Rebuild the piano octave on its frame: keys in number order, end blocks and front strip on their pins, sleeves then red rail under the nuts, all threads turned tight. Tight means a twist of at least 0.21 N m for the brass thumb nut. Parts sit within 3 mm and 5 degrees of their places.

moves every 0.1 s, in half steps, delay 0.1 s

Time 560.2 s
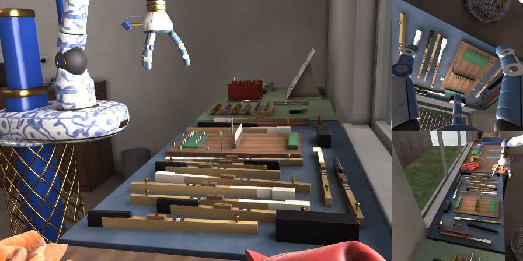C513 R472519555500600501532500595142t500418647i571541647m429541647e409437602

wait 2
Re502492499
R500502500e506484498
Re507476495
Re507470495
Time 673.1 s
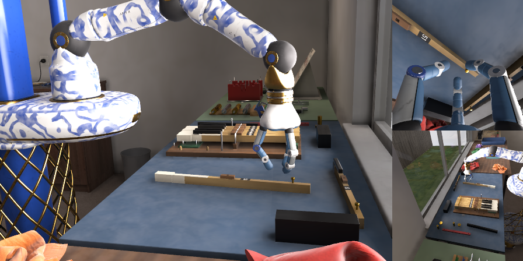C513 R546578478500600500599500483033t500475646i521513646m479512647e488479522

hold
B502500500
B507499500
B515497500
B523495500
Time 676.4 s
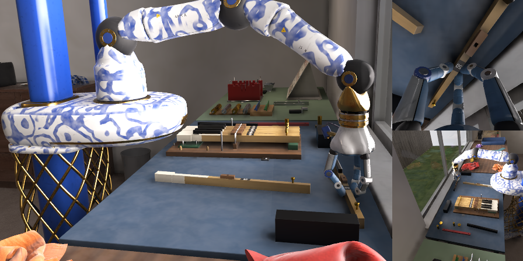C513 R582589460500600501598500482008t500484647i507507644m494507644e525486503

Rt500525486i479485483m521484482
R500496500t500524486i480485483
R500482500t500524487
R500464500t500523487
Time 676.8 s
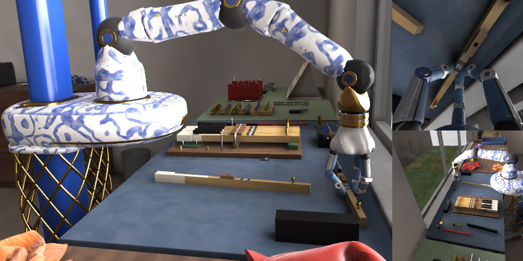C513 R582589460500600501598500482006t500485646i506507644m495507644e525486503

R499436503m520484483
R498414505500498500500i481485484
R497400519500488500500m519484483
R494404537500474500500
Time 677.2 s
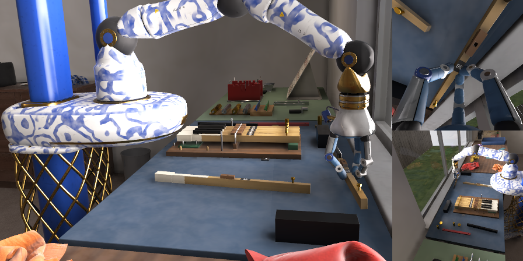C513 R582577461500600501598500482006t500485646i506507644m495507644e524477505

R491432567497454499500m519484484
R486462590497438499500t500522488e480428562
R483484605496430500500i481486485
R484494608494426500500
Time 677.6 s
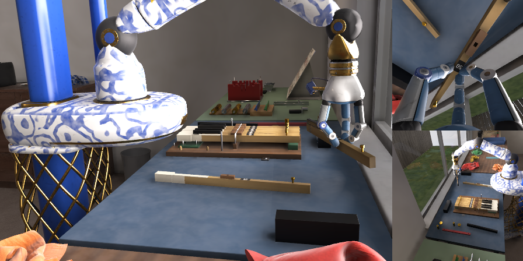C513 R580562473502600499599498513006t500485646i506507644m495507644e519461514

R483498611494424500500i482486485
R483500611494424500500
R484500613494424500500m518485484
R485500610494426500500
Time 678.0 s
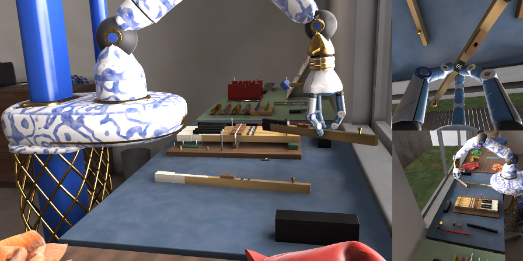C513 R576562496504600496578499563006t500485646i506507644m495507644e514450526

R486500601494432502500m518485485
R487500588494440502500
R489500567494454502500
R492498544496470502500
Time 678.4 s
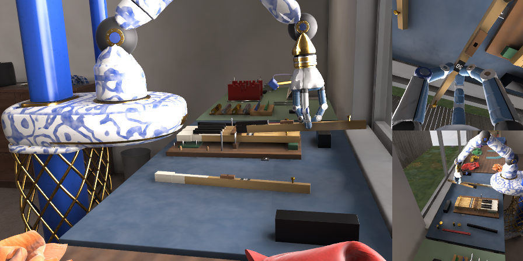C513 R573562517507600494538503593006t500485646i506507644m495507644e510444534

R496498521499486503500
R500500506
hold
hold
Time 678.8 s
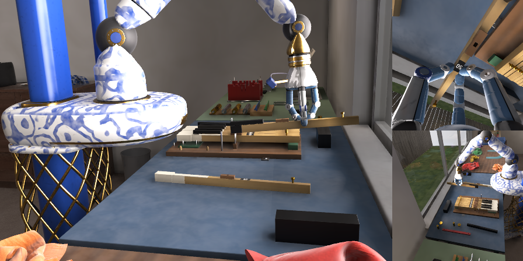C513 R572562523506600493524506597006t500485646i506507644m495507644e509443536

hold
B496503500
R500498500 B490508500
R498496501499500498500 B483513500
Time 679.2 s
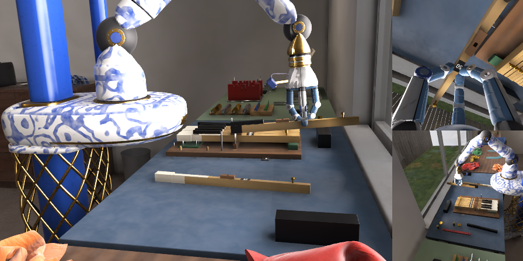C513 R572562524506600493524505597006t500485646i506507644m495507644e509444537

B477518500
R498500501 B472522500
B468525500
B465527501
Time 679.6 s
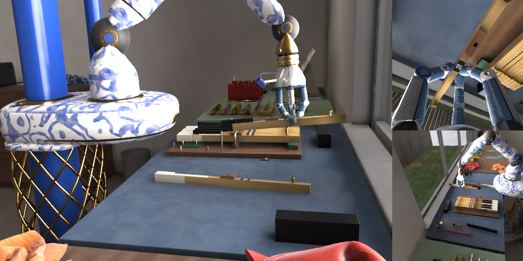C513 R564562532507599493525505597006t500485646i506507644m495507644e501443546

B464529501
B464529500
B466527500
B469524500
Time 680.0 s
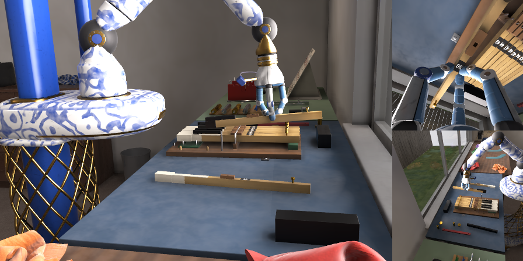C513 R552562548507599493524505597006t500485646i506507644m495507644e489443561

B473521500
B478517500
B484512500
B491507500
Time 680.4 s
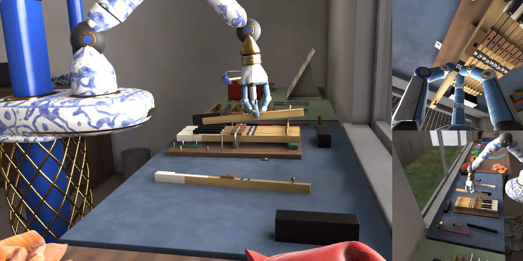C513 R543562560507599493524506597006t500485646i506507644m495507644e480443572

hold
hold
hold
hold
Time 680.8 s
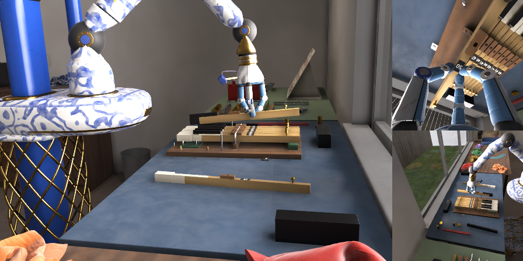C513 R542562562507599493524505597006t500485646i506507644m495507644e478443575

R500498500
hold
hold
hold
R498516501
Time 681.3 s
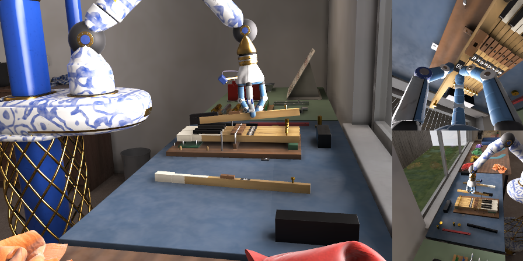C513 R542562562507599493524505597006t500485646i506507644m495507644e478443574

R498534501503500501500
R500536500
R501528502
R499520503
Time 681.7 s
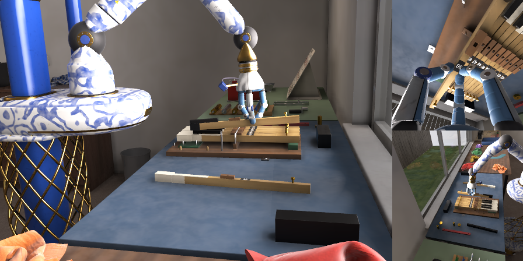C513 R541568562506600494524504597006t500485646i506507644m495507644e481446574

R498518501
R499516498
R499514498
R500514500500502500500
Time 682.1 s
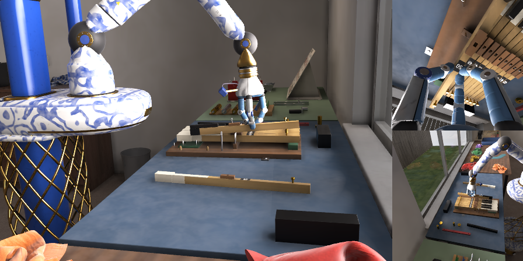C513 R541572562506600494524504597006t500485646i506507644m495507644e483449574

R500516500501502502500
R502518499i482486486
R501518497502502504500
R500516500
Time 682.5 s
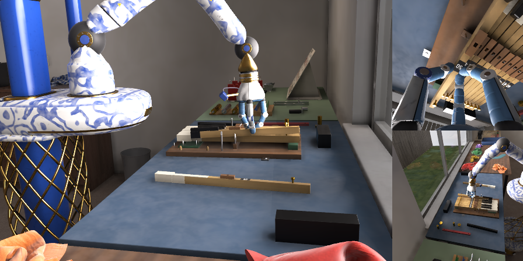C513 R542575562505600494525504597006t500485646i506507644m495507644e485451573

R500514500502500504500
R500508500
R500504500t500521488
hold
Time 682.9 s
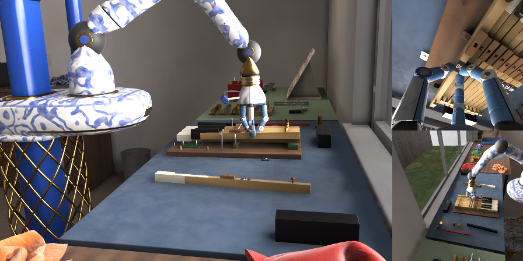C513 R542578562503600495526504597006t500485646i506507644m495507644e487454573

hold
R500498500t500511495i491493494m509492494
R500496500t500501500i499500500m501500500
Rt500499500i501500500m499500500
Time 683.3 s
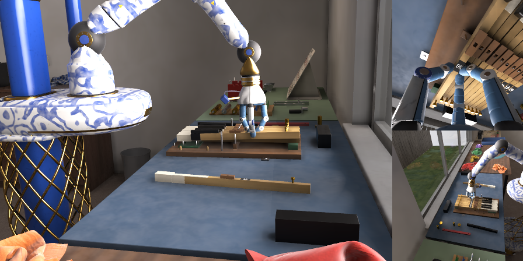C513 R542578562503600495526504597007t500484647i506508644m495508644e487454573

R500496500t500499500i501501500m499501500
Rt500499499i502501499m498501499
Rt500498499m498501499
Rt500491499i509504501m489504501
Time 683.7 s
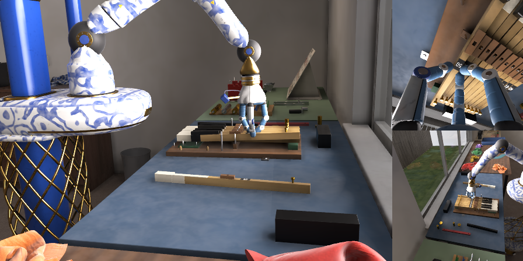C513 R542577562503600495526504597012t500482647i508509644m493509644e486453573

Rt500493500i511503502m488504502
Ri510503502m489503502
Ri507501501m493501501
R499496498i504501501m496500501
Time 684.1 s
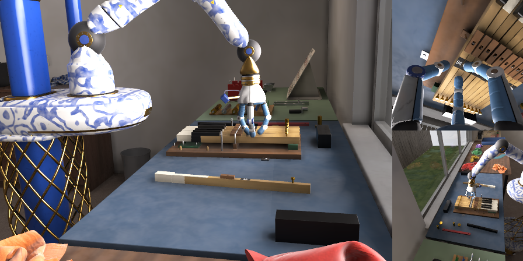C513 R542577562503600495526504597030t500475646i518512645m482513646e486453573

R498482494i504501501
R496466486
R490468461
R485480433501502502500i500500501
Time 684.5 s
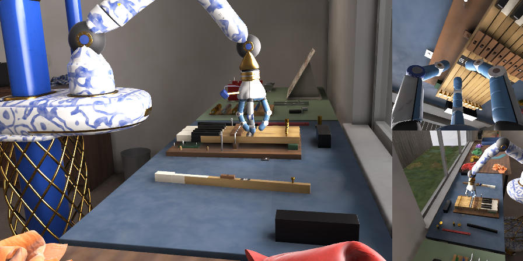C513 R541573560503600495526504597034t500475647i522513646m479512647e485451572

R482492404503504501500
R477498388503504501500e495498437
R474500381503504501500
R474498381
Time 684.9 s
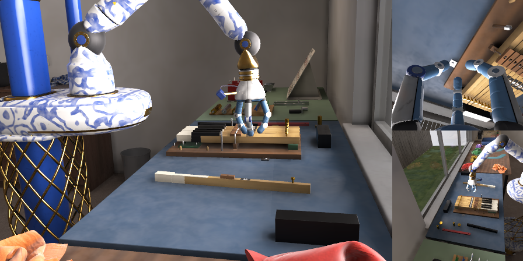C513 R537571539503600497528503596034t500475647i522513647m479512647e483449561

R475498378501502502500
R473500379502504504500
R474500381503504503500
R475500383503504501500
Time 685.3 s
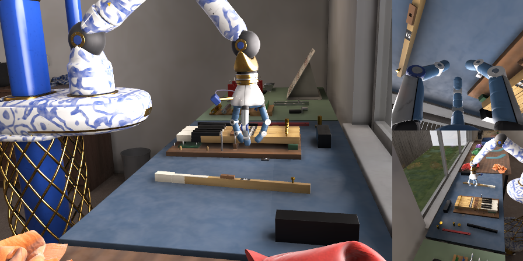C513 R532571514501600498530501595034t500475647i522513647m479512647e481451545

R476500384
R479502392501504502500e492530445
R483516418e499536457
R489532448e504536468
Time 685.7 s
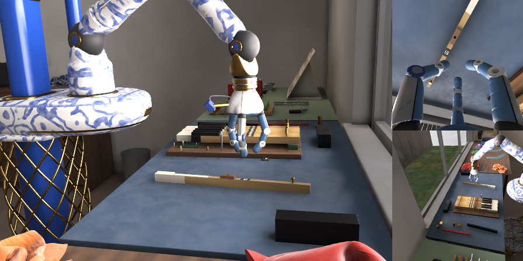C513 R528571490500600500532500595034t500475647i522513647m479512647e479456531

R494542476e507532480
R498540490e508526488
R500526500e507516495
Re504506500
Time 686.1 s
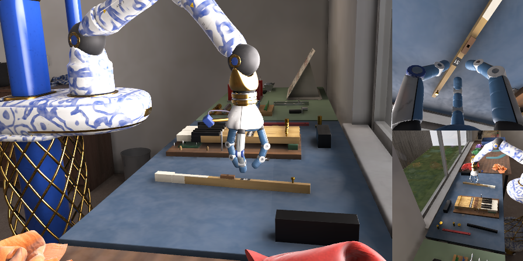C513 R527580485500600500533500595034t500475647i522513647m479512647e480463526

hold
hold
R500500500
hold
R500508500
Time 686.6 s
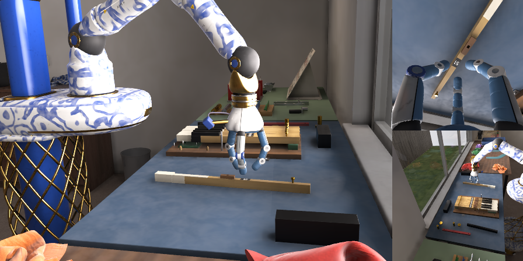C513 R527580486500600500533500595034t500475647i522513647m479512647e480464526

R503520501502500499500
R503530501
R501530502
R499526503t500505500i494496499m505497500
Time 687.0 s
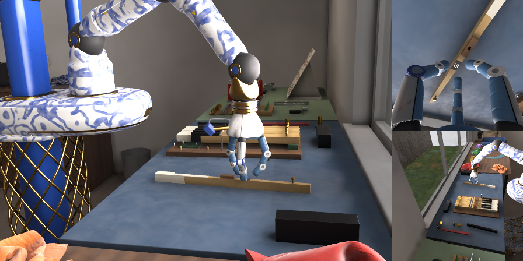C513 R527585486500600501533499595034t500475647i522513647m479512647e481466525

R500522500t500511500i489494499m509494500
R500516500t500512500i490494500m510494500
R500508500t500503499i495497498m505497498
Rt500511494i486491491m514492491
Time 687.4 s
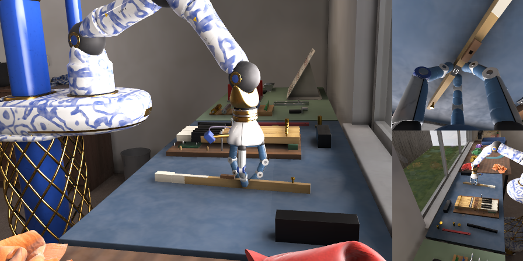C513 R527589486500600501533500594016t500483647i513508647m486508647e482470524

Rt500520487i476485481m523485482
Rt500526484i474483478m526483479
R500498500t500525485i478484481m522484481
Rt500525485i478484481m522484481
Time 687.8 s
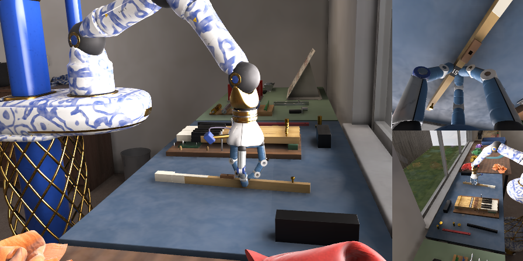C513 R527589486500600501533499595006t500484645i505507642m494507642e482470524

hold
hold
R500482500
R500460500
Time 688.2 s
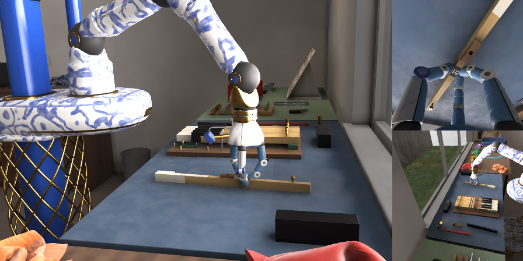C513 R527589486500600501533499595006t500484645i505507642m494507642e482470524

R501430502
R499408509
R504398531
R508404560500498500500
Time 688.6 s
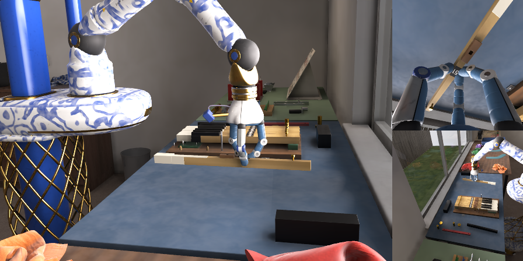C513 R527573487500600500533500594006t500484645i505507642m494507642e479461526

R515434593499496498500
R518466616497494497500e499450576
R520486626497494499500e505464580
R520494630497494499500
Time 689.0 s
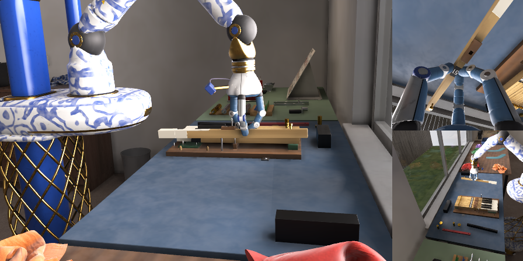C513 R530561507502600498530501596006t500484645i505507642m494507642e476447539

R519500629499494498500
R521500628498494496500
R521500628498496496500
R520500626497496497500
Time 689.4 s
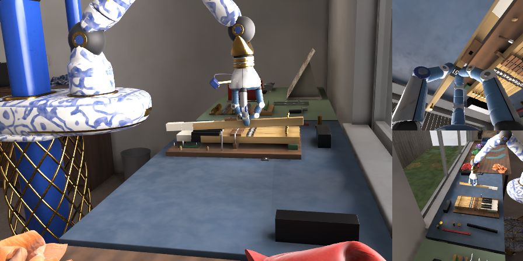C513 R534561534504600497526502597006t500484645i505507642m494507642e476442554

R516508610497494499500
R513516590
R508526562
R505530537501498497500
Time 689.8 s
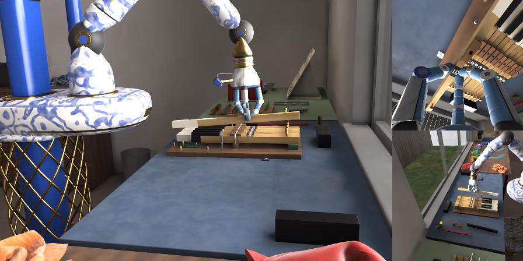C513 R537564556505600495523504597006t500484645i505507642m494507642e478442567

R503520518
hold
R500498500500500500500
R499498498
R499500498
